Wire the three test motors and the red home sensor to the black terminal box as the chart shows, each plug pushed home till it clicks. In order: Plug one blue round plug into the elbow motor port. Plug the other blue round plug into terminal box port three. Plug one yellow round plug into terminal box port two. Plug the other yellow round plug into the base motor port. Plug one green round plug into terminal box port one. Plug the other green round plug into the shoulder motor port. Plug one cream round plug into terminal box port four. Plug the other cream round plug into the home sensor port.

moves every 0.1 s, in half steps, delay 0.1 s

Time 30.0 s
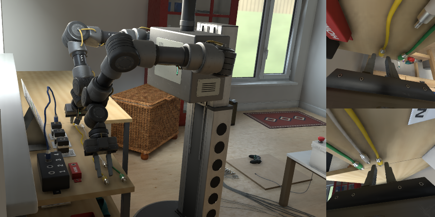C516 R405650658474575560408500460023e409545645 L461649523526575440592500539028e470546545

L499512502
R500504500 L500504500499500502497
R500500500
R500500500500502500477
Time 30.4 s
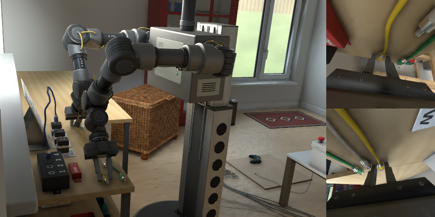C516 R405652658474576560408500460023e409548645 L461651524525575439592500539028e470549545

L500500500500500500473
R500500500500500500500
hold
R502500501
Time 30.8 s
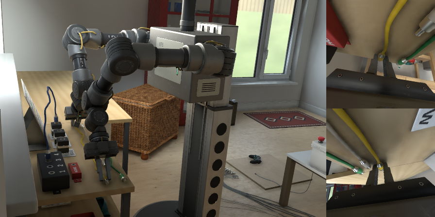C516 R405652658474576560408500461016e409548645 L461651523525575439592500539016e470549545

hold
hold
R500498500 L500498500
R500488500498502501500 L499488502502500501500
R500472500492504500500 L499476502505498504500
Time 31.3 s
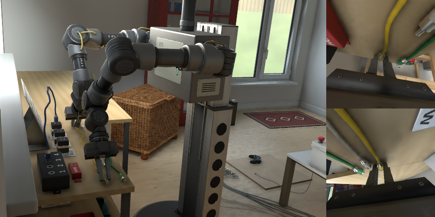C516 R405652658474576560408500461016e409547645 L461651524525575439592500539016e470548545

R502452494477508500500 L496458499513494512500
R501438490463514500500e474412582 L492446498519488520500
R501438484452518499500 L487442496528484527500
R504448480449520498500 L484450498533482530500
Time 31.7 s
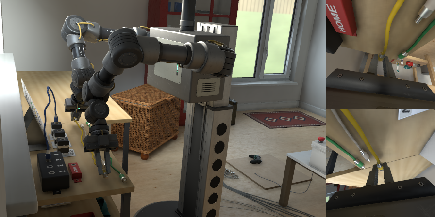C516 R405642656478586547406493468016e404532660 L460642523520583449590505544016e477535534

R503456474446522499500e474462640 L480456496534482535500e584456397
R503458468446522499500e478486643 L476462497536482535500e592478397
R503462461444522499500e483510641 L474468497536480535500e598502399
R504466455444520501500e491520624 L473472494534480535500e594514411
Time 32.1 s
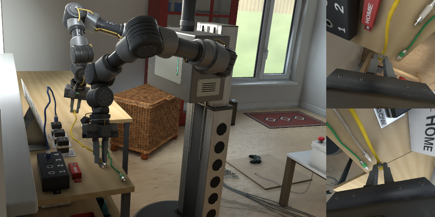C516 R405632651484598514402485487016e399527688 L456633523504596472581514558016e495529513

R508472450446520501500 L472480496534482535500
R513474441446520499500 L468482497534482535500
R518476424444520499500 L468486497534482535500
R525478407444520499500 L465488498536482535500
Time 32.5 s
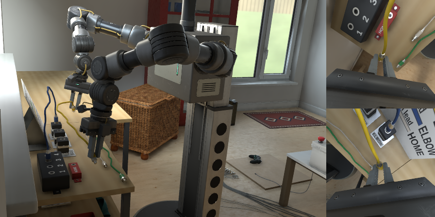C516 R407627641483597483401484505016e399531703 L450629522485599492570516570016e508532502

R532484387450520500500e490534478 L462490502536482535500
R541488372456518500500e486532432 L459490505536480535500
R545494365463514500500e488532403 L457492511534480535500
R544496367466510501500e494532390 L452496515534482535500
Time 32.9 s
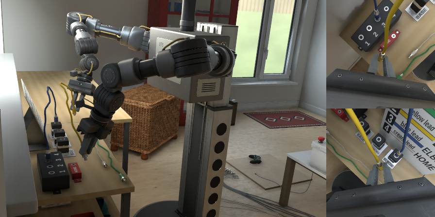C516 R414623616479584451404490525016e397539695 L442626523458590514554512583016e526543492

R537500369471510500500e501536388 L442500521536482535500
R528502373473510501500e508544400 L428500519534482535500
R501508382475508501500e507556433 L418506504525486528500
R475512397477506502500e504558466 L414514488517490520500
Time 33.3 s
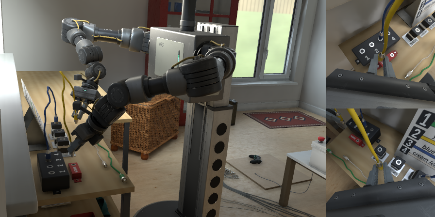C516 R421623593475574438406496533016e397544678 L431626526439575525542504590016e529552490

R454518429484506499500 L428520483509494511500
R450522457490504499500 L448522487505496505500
R469522479494500500500 L474520495
R488518492 L492516500
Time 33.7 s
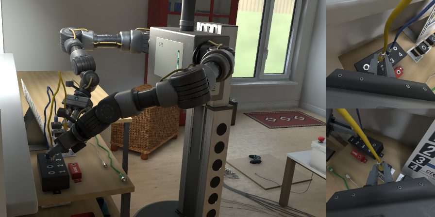C516 R413626577472567431407500538016e397555675 L416629523430566528537500593016e523560493

hold
R502504501
hold
hold
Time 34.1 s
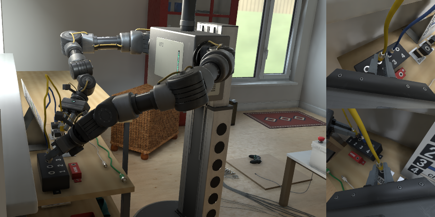C516 R412628576472565430407500537016e397558676 L415631523430566528537500593016e521561494

hold
R500500500
hold
hold
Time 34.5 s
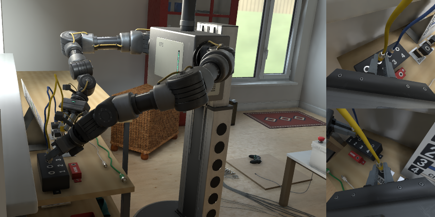C516 R412628576472566430407500537016e397558676 L415631523430566528537500593016e521561494

hold
hold
hold
hold
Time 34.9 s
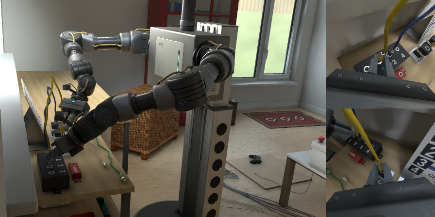C516 R412628576472566430407500537016e397558676 L415631523430566528537500593016e521561494

R500508500 L502508501
R501516498 L502514501
R501518498 L500516500
R500514500 L500514500
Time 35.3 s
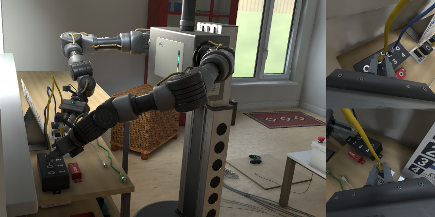C516 R412630576472566430407500537016e397559676 L415633523430566528537500593016e521562494

R501514502 L500514500
R501514502 L499516502e495504503
R500518500502500501500 L502518501
R500522500504500499500 L500522500
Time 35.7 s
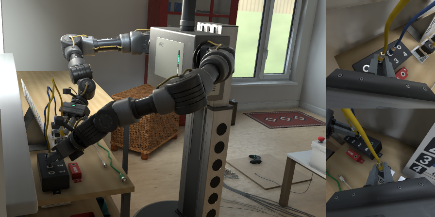C516 R412632576472565430407500537016e398562676 L415635523430566528537500593016e521564494

R500524500 L500526500499500496500
R500526500e502506492 L500528500
R500526500
hold
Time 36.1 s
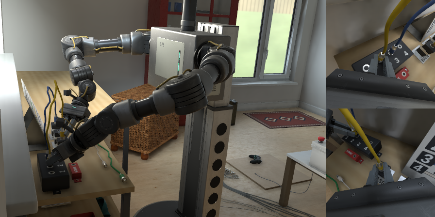C516 R412635576471565430407499538016e398563675 L415637523429565527537501593016e520565495

R500512500 L502512501501502496500
R500504500503498497500 L500504500
R500500500 L500500500501500498500
R500496500500500500500 L502496501
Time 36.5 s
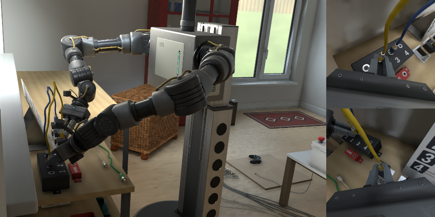C516 R412635576471565430407500538016e398563676 L415637523430565528537500593016e520565495

L502496501500500500500
R500496500500500500500
hold
hold
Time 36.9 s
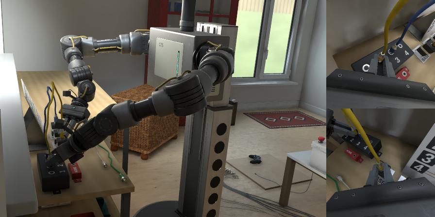C516 R412635576472566430407500537016e398563676 L415637523430566528537500593016e521565495

R500496500499500502510 L502496501500500500510
hold
R502498501500500500500
hold
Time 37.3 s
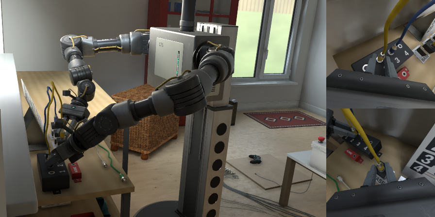C516 R412634576472566430407500537026e398562675 L415637523430566528537500593026e521565494

R501500502 L500500500
R505496512502500501500 L510496495498502499500
R511490528504498499505 L526490491497502497506
R523482550513494499500 L551482490491506489500
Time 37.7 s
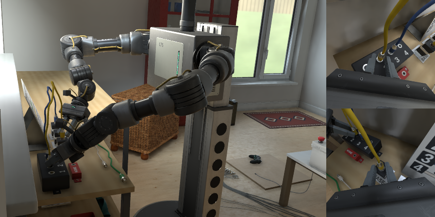C516 R412634577472566431407500537026e397561677 L417636522430566528538501593026e523563494

R533478572523490500508e498434508 L573476494483510480508
R542476587535486502500e502404486 L586472504471516471500e515420490
R545478598546484501500e502434484 L593476516463520462500e491408504
R538482609554482501500e514396473 L590480520458524457500
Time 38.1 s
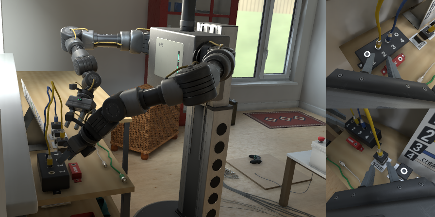C516 R418630590476575439405495531034e397550677 L429632521441577524544506590034e527554491

R526490620558480500500e520386473 L586486518457524454500
R512492624562478501500e523396477 L581488515457524454500
R505498628565476500503e520430487 L580492512457524454503
R494502629566476500500e517450484 L574494511455524454500
